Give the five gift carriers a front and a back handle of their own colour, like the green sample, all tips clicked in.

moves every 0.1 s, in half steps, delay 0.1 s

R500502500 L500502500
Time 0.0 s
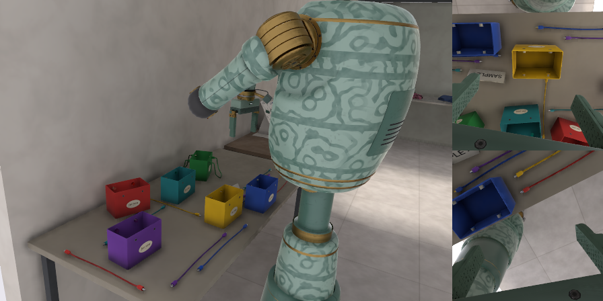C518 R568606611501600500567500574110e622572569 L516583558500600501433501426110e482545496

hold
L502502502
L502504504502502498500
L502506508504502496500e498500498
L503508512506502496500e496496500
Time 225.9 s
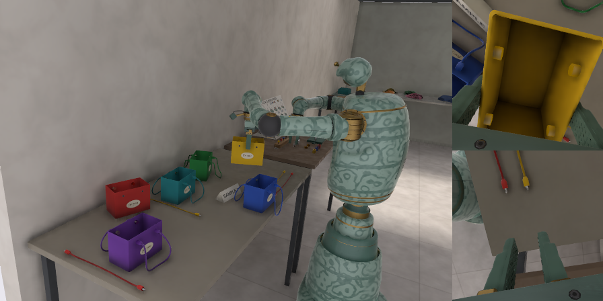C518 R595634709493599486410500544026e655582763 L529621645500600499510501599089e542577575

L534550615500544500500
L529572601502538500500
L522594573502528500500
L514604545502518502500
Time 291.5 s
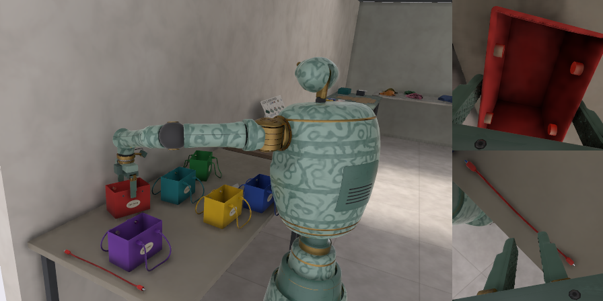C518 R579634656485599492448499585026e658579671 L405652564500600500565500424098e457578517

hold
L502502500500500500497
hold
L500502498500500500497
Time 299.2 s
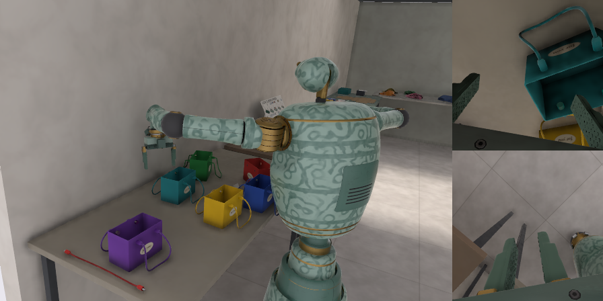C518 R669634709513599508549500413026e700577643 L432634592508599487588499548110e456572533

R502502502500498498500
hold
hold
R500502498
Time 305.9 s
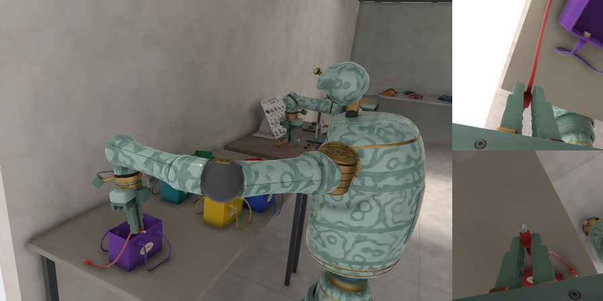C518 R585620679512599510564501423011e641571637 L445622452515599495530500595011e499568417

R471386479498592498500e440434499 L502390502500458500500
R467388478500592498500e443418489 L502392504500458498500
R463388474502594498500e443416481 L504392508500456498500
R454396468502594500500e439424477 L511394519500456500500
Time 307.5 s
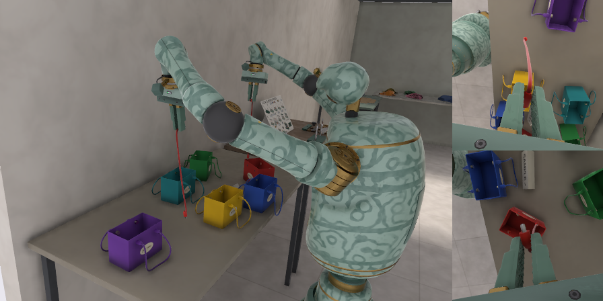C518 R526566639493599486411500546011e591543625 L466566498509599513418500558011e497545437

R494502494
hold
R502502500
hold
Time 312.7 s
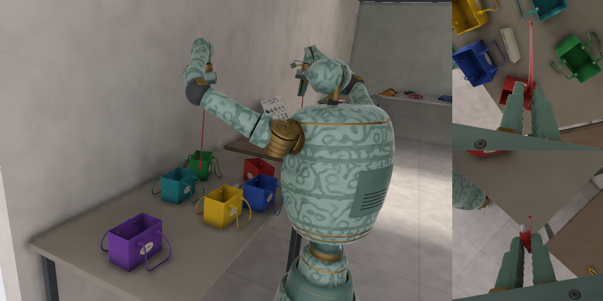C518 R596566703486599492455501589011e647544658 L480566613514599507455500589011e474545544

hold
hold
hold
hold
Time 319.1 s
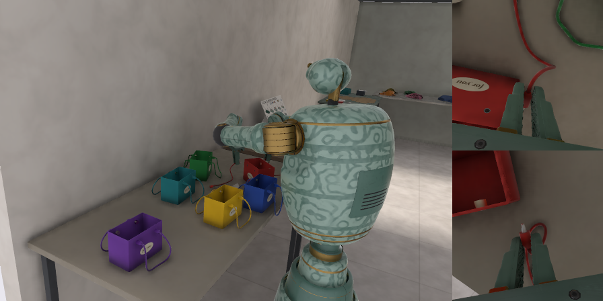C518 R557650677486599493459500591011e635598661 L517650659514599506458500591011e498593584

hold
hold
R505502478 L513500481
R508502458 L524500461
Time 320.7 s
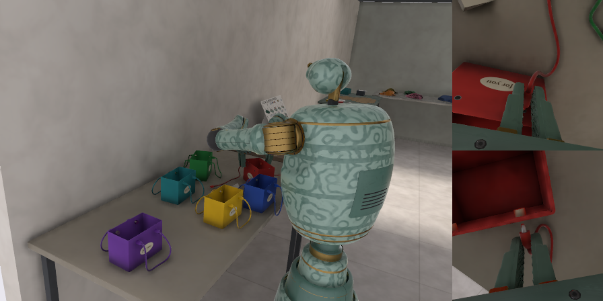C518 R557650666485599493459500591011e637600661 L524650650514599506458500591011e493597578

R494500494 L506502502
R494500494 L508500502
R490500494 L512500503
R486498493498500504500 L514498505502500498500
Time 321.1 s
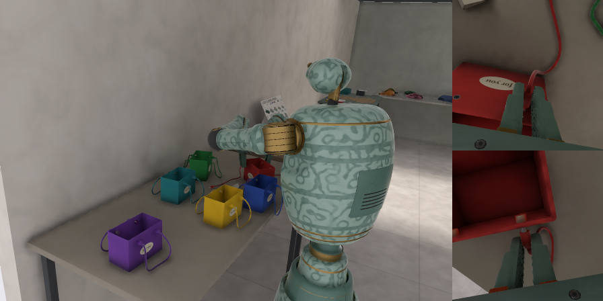C518 R556650666486599493458500591011e635599661 L525650650514599506459501591011e493596579

R481498489496500506500 L520498507504500494500
R477498485496498508500 L526498509506500492500
L526498509
R486500491
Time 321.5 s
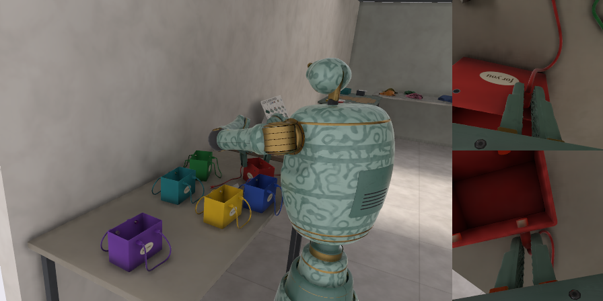C518 R553650665484599492458500591011e634600660 L527650651515599507458500591011e494597579

hold
L520500503
hold
hold
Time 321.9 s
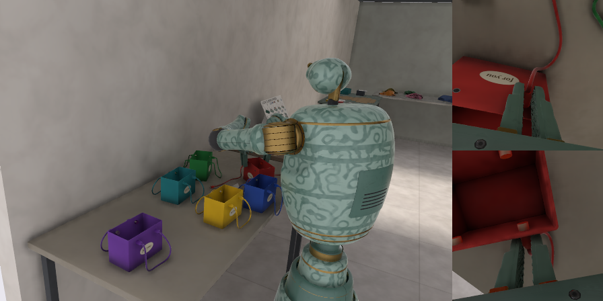C518 R553650665485599493458500591011e634600660 L527650652514599507458500591011e494597579

hold
hold
hold
hold
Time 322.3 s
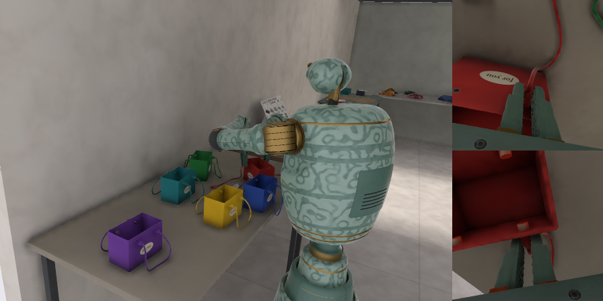C518 R553650665485599493458500591011e634600660 L527650652515599507458500591011e494597579

hold
hold
hold
hold
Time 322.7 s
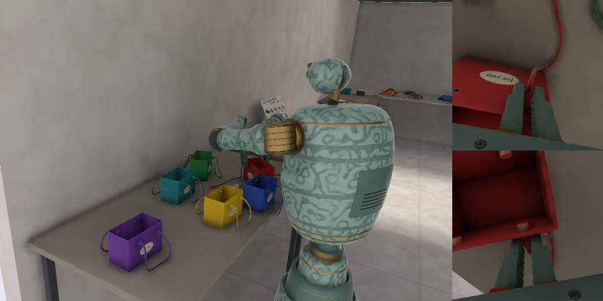C518 R553650665485599493458500591011e634600660 L527650652515599507458499591011e494597579

hold
hold
hold
hold
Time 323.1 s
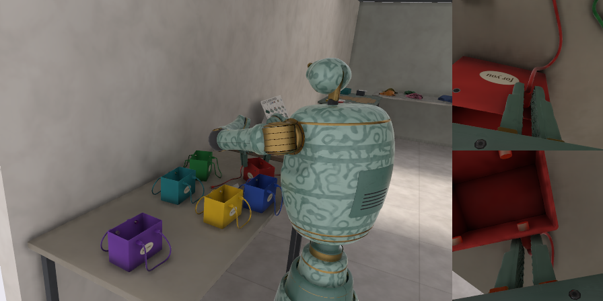C518 R553650665485599493458500591011e634600660 L527650652515599507458499591011e494597579

hold
hold
R492500490498500504500 L514500501502504496500
R496500492500500502500 L510500500500504498500
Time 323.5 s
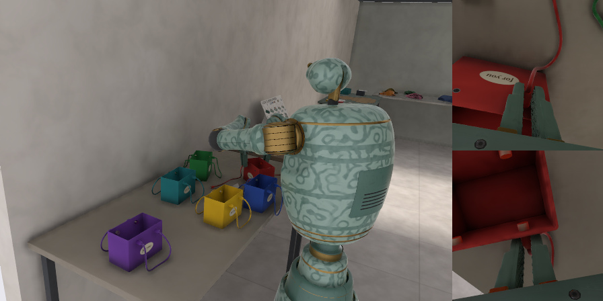C518 R553650665485599493458500591011e634600660 L527650652515599507458499591011e494597579

R502502496500498500500 L504502496500502500500
R504502500502498498500 L500502496498500502500
R504502502 L498502496
hold
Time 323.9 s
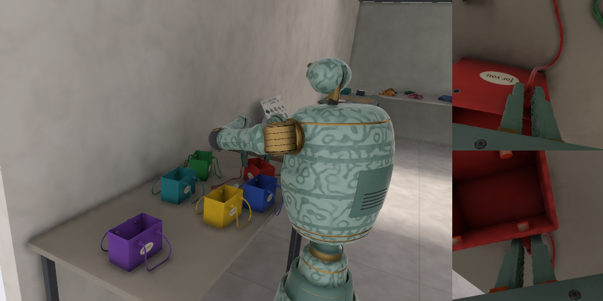C518 R554650665485599493458500591011e634600660 L527650651514599506459500591011e494597580

hold
R504502502500500498515 L496502498500500500515
hold
hold
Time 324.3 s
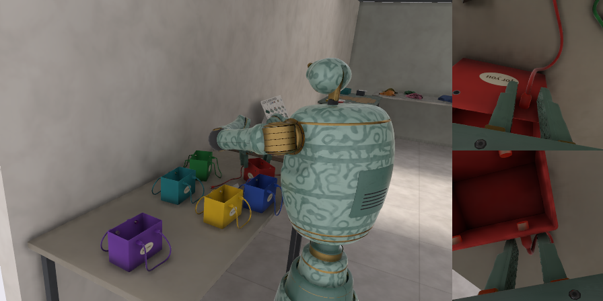C518 R554651665486599493458500591026e634600661 L527650651514599506458500591026e494597579

hold
R502494498 L502496498
R500482498 L502486498
R502474500500496500500 L500478498500502500500
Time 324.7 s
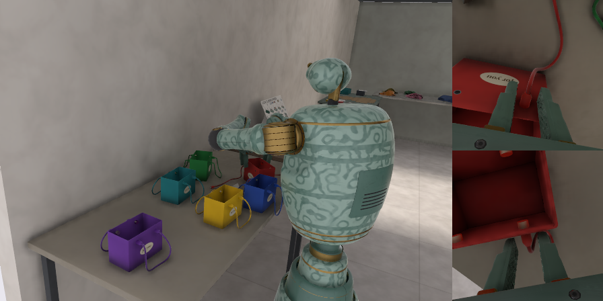C518 R554650665486599493458501591026e634599661 L527649651514599506459500591026e494596579

R504476502500490500500 L500476500500506500500
R512486505500474500500 L496478498500516500500
R521494513500452500500 L490482494500530500500
R529502521500434500500 L481488487500546500500
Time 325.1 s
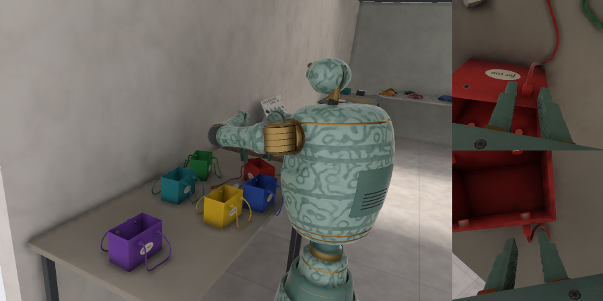C518 R555645666487599492448501586026e634596662 L526644651514599505465500594026e493593580

R537508524500420500500 L473498481500560500500
R541508526500412500500 L465502478500570500500
R541510528500410502500 L463508476500574500500
R543512528500412500500 L463510476500576500500
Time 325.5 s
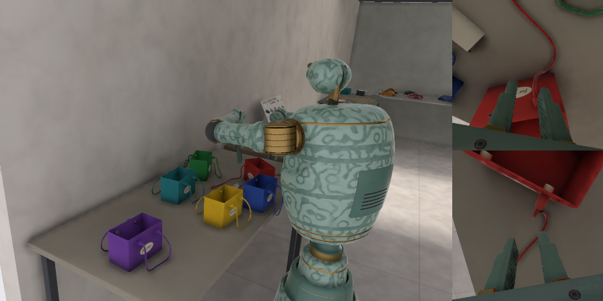C518 R564646672495599485406500535026e637590663 L520643647515599498515500599026e491588578

R541512526500410500500 L463512476498578500500
R541512526500408500500 L463514476498578500500
R541512526500410500500 L463516478500576500500
R541512526500410500500 L463516478500578500500
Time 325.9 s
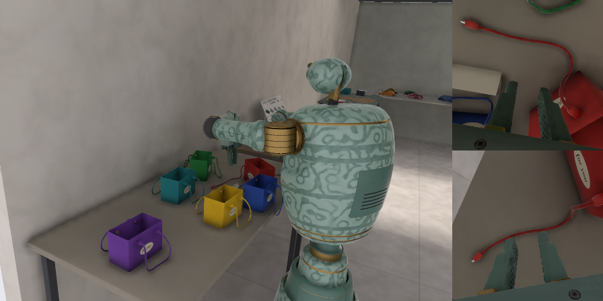C518 R574649678506599485406500467026e639585664 L511646641511599489568500573026e488584577

R541514528500410500500e512490501 L465516478500578500500
R541514528500410502500 L465516478500576500500
R541514526500410500500 L465518476500576500500
R539512526500410500500 L465518476500578500500
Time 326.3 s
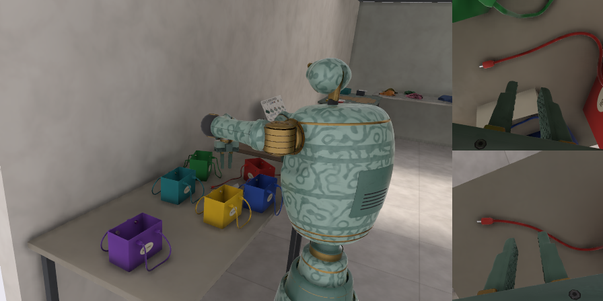C518 R583651684513599492448500414026e641582665 L503650637503599485597500523026e486582575

R539514526500410500500 L463518478498578500500
R541514526500410500500 L465518478498576500500
R541512526500412502500 L467518478500574500500
R539512524500416502500 L469516479500570500500
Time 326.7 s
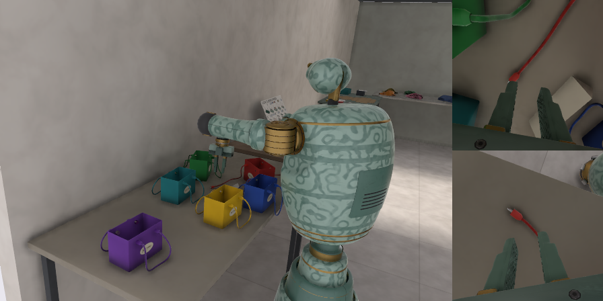C518 R592654690516599503516500401026e647579665 L495654632494599485593500464026e483580572

R533512520500426500500 L473514483500558500500
R527510517500442500500 L479512487500544500500
R517506511500462500500 L488508491500528500500
R510504506500480500500 L494504494498514500500
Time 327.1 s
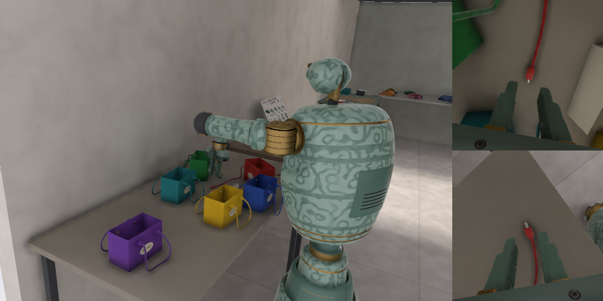C518 R599656695512599510562500421026e655577665 L490656628489599489572500430026e480579568

R504502500500492500500
L500502500500500500500
hold
hold
R496510496500498500500 L502510498500498500500
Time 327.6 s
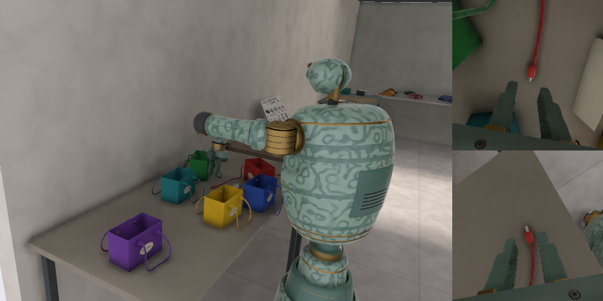C518 R599656695512599511567500425026e656577664 L489656628488599489569500427026e480578567

R492524492 L504524498500494500500
R487542489500496500500 L506544500500492500500
R483556489500494500500 L508556500500490500500
R488558491 L504556498
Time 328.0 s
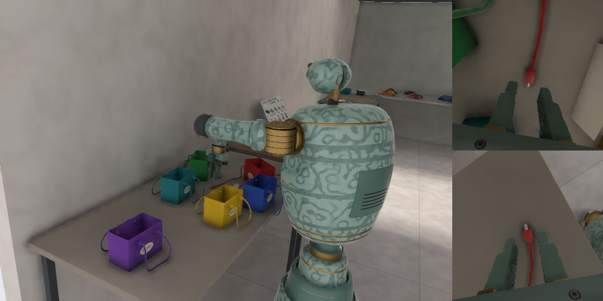C518 R598661694512599511568500427026e654580665 L490662628489599488571500430026e480582568

R494548494500498500500 L502546498502498500500
R500532498 L502532500
R500518498 L502518500e502518498
R500510498 L500510500
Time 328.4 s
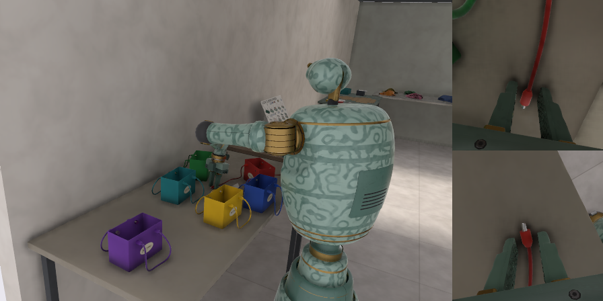C518 R596671693512599511570500428026e651586664 L490671628490599489574500432026e482588569

hold
hold
R500510498498500500474 L500510500500500500474
hold
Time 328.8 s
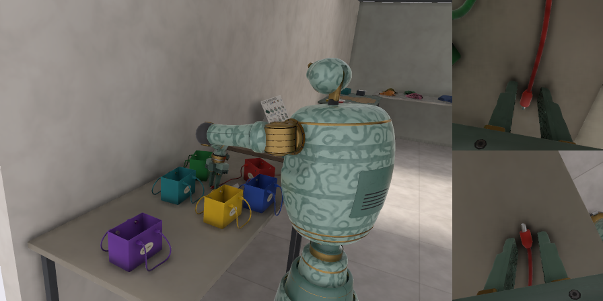C518 R596671693511599511570500428026e651586664 L490671628490599489574500432026e482589569

hold
R502510498
R502502498 L500506500
R502488498 L500496500
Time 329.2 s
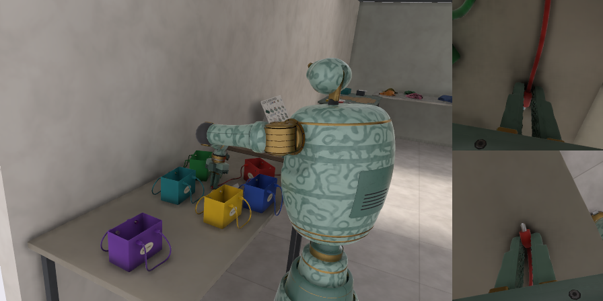C518 R596671693511599511570500428011e651586664 L491671628490599489574500432011e482589569

R502474500500502498500 L500484500500498500500
R502468498500508500500 L500470498
R498468496500522500500 L504470498500490500500
R494470492500542500500 L506478502500476500500
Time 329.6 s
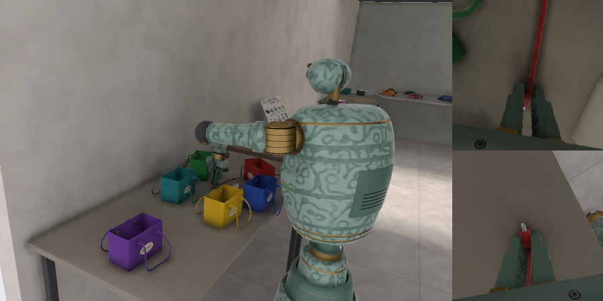C518 R596667693512599510568500426011e652583665 L490668628490599489574500433011e481587568

R489468488500562498500 L512486503500460500500
R483462481500578498500 L522486507500446500500
R479458475500588500500 L530484509500434500500
R479458473500590500500 L532484508500428500500
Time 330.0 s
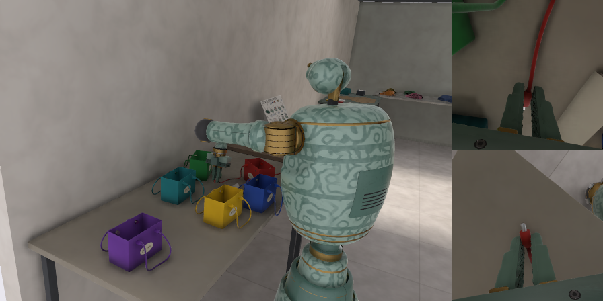C518 R593659690515599504528500404011e649581665 L493663629493599486591500458011e482586570

R477460473500590498500 L534484508500426500500
R473460471500592498500 L537486510500424500500
R472464469500592498500 L537486510500424500500
R472468467500594500500 L537486510500422500500
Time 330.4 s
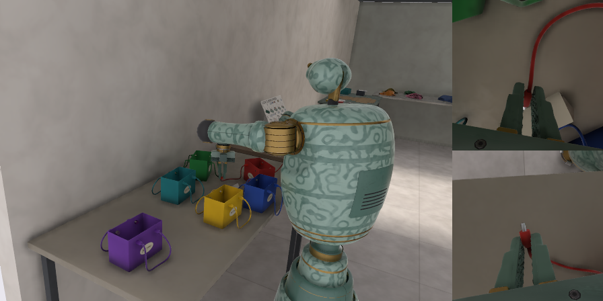C518 R588649684515599493460500408011e647579665 L501659631502599485599500513011e483587571

R470472463500592500500 L535488510502422500500
R468476461500592498500 L535490510502424500500
R466484462500592498500 L536490508500424500500
R464494460500592500500 L537488510500422500500
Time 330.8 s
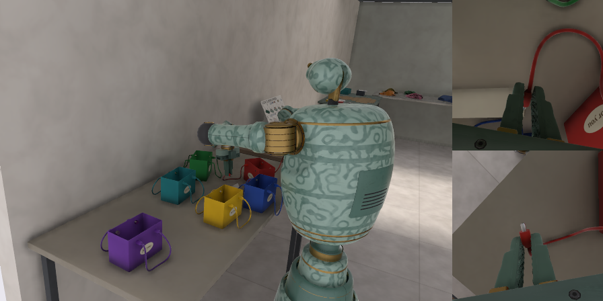C518 R581642676507599485409500458011e646581665 L509656634511599489574499567011e484590571

R466504458500592500500 L537488510500424500500
R466510460500592500500 L537490510500424500500
R464518462500592500500 L537490510500424500500
R466528462500594500500 L537490510500424500500e508526500
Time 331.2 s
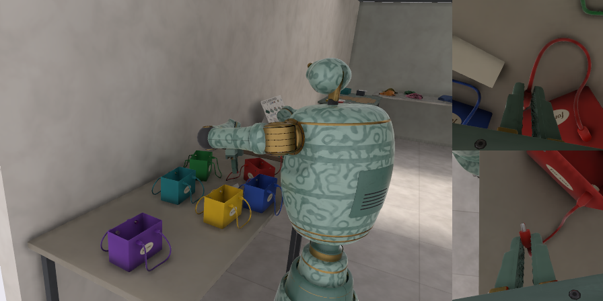C518 R573642667496599484404500527011e646588664 L517653636515599497524499597011e484593570

R470530465500588500500 L534490508500430500500
R477530471500578500500 L528492507500442500500
R483526479500564500500 L520494505500456500500
R489518486500542500500 L512498503500472500500
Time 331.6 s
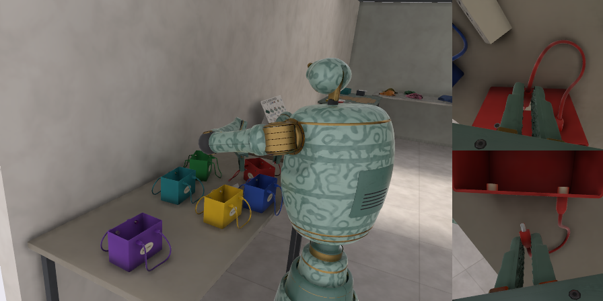C518 R566648660488599490441501581011e645597662 L524650638515599505472500596011e485598570

R494510492500522500500 L508500502500484500500
R498506496
hold
hold
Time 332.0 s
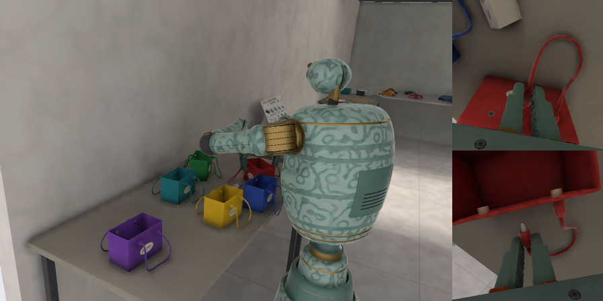C518 R564650658486599493459501591011e644601661 L526650639514599507459500591011e486599570

hold
R507500482 L513502483
R512500463500498500500 L524500467500498500500
R512502457 L530500464
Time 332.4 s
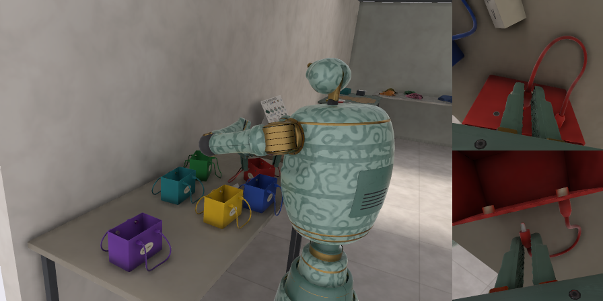C518 R565650657486599493459501591011e645601661 L527650638514599507459500591011e486599569

R508502460500498500500 L531502470
R501502474 L523504485
R495502488 L514502497
R496502496
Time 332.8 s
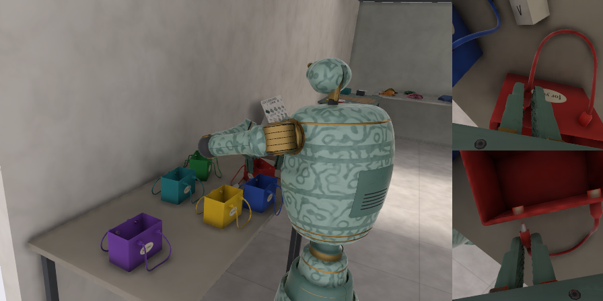C518 R566650649486599493457500590011e646602661 L533650632514599507458500591011e485601568

hold
hold
R498500498500498500500 L502502502
R496500496 L504502502
R494502496 L506502502498500502500
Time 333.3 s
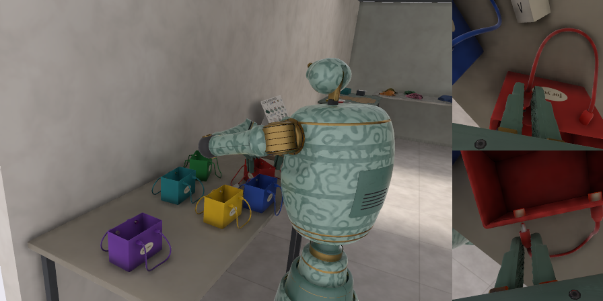C518 R565650648486599493457500590011e645602661 L533649632514599507458500591011e485601568

R494502496 L508502504
R492500494500500502500 L512500505502500498500
R488498491498500504500 L514498505
R481498489496498506500 L518498507502500494500
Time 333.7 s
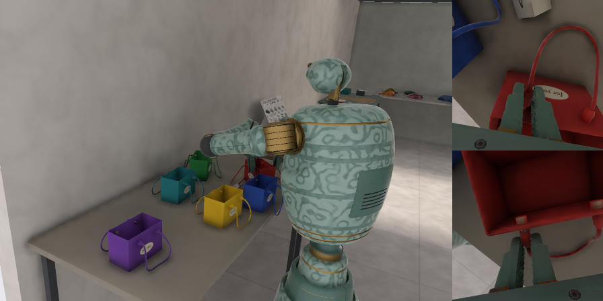C518 R564650648486599493457500590011e643602660 L535650633514599506458500591011e486601570

R479498487496498508500 L522500509504500492500
R481500489 L520500507
L518500505
hold
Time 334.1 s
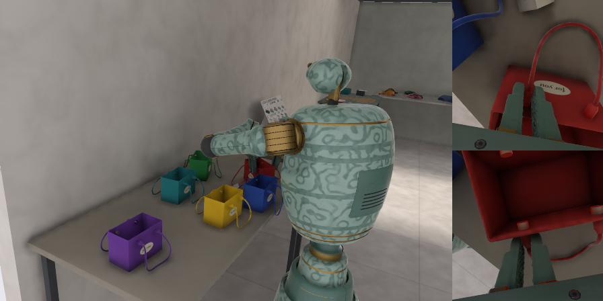C518 R562650647484598492457501590011e642603660 L536649634515599507457501590011e487601570

hold
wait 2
R492500492498498504500 L512500501502504496500
R496500494500498502500 L506502500502504500500
R502502496502498500500 L502502498500502502500
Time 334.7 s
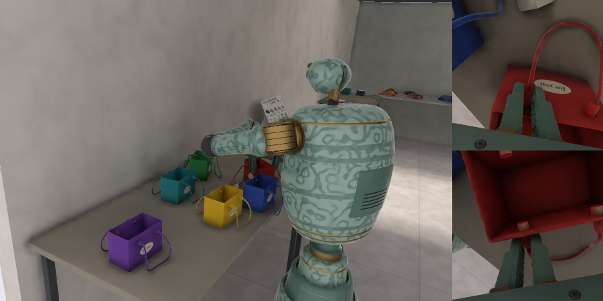C518 R562650647485598492457501590010e642603660 L537649634515599506457501590011e487601570

R504502498502498498500 L498502496
R504502500 L496502498500500502500
R504502502
hold
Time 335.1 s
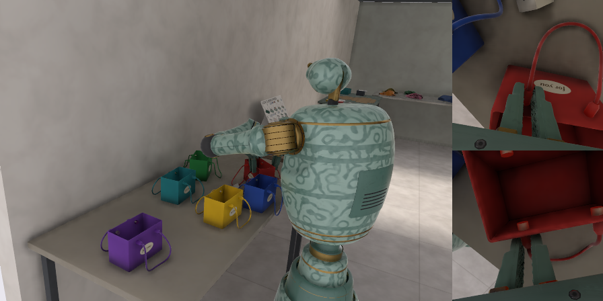C518 R562650647485599493456500590011e642603660 L537649633514599507458500591011e487601571

hold
R504502500500500498515 L496502498500500500515
hold
hold
R502500500
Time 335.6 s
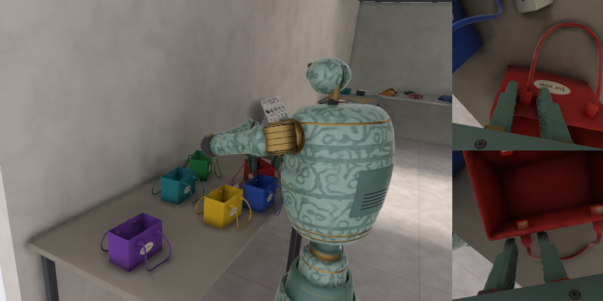C518 R563650647486599493456500590026e642602660 L536650633514599507458500591026e487601570

L500500498
R500496500 L500490498
R500490500 L502478500
R500482498 L502476500498506502500
R502478498 L502478502498514502500
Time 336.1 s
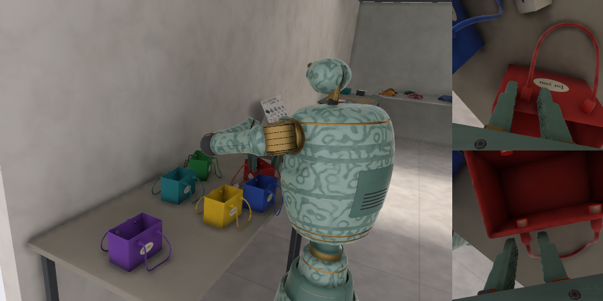C518 R563649647486599493456500590026e642602661 L536647633514599507458500591026e487600571

R506478500 L503478512500530502500
R512482499 L505478524500548504500
R522482499 L508480534498566506500
R536480498 L510478542498578508500
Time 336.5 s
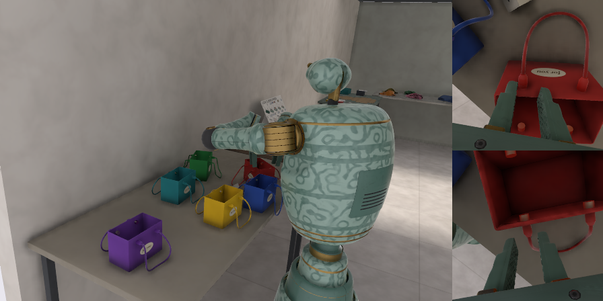C518 R564644647486599493456500590026e643599662 L537642636513599503480500598026e488593575

R548478498 L510476546500584508500
R556476497 L510478546502586508500
R558478497 L510480546504586506500
R554482495500498500500 L510480546506584506500
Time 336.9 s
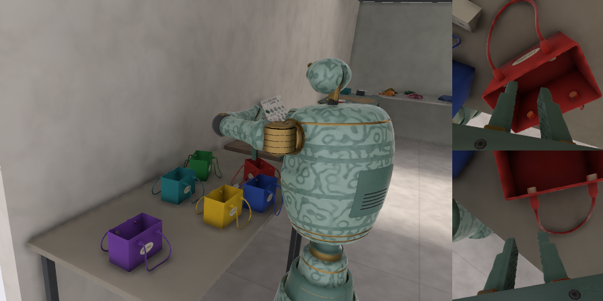C518 R574639647485599493456500590026e652596662 L539637646506600496542501591026e498582586

R544486496 L508484540506574506500
R534488496 L508486534506562504500
R524492499 L505490524506544502500
R514496499 L503496514504526502500
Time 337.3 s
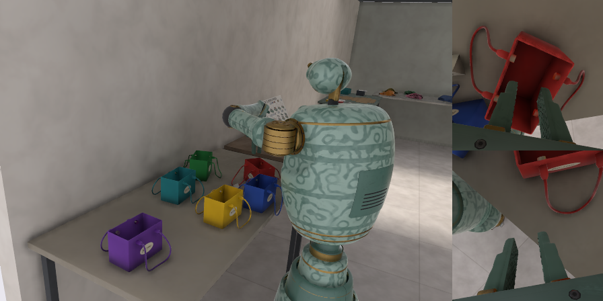C518 R583635646485599493456500590026e662594661 L541633654501600498581501558026e507575591

L500500506502512500500
L500502500500504500500
hold
hold
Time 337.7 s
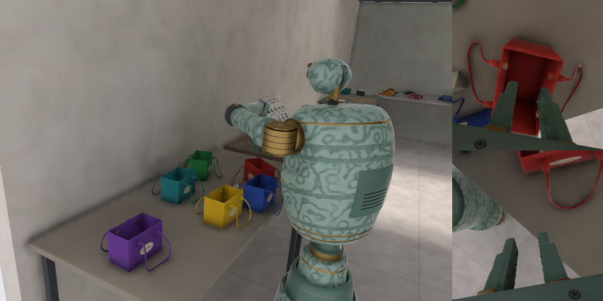C518 R586634646485599493455500590026e664593661 L541632657500600500591500543026e509574592

L502500500500500500540
L500500500500500500540
L500502498500500500540
L500502498500500500540
L500502500500500500540
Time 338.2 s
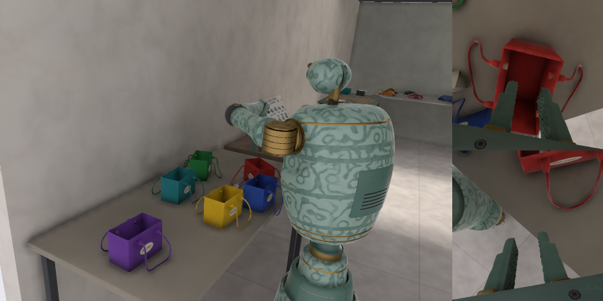C518 R586634646485599493455500590026e664593661 L541632657500600499591500542026e509574592

L502500500502500500540
L502500498502500500540
L500502498500500500540
L500502500500500500525
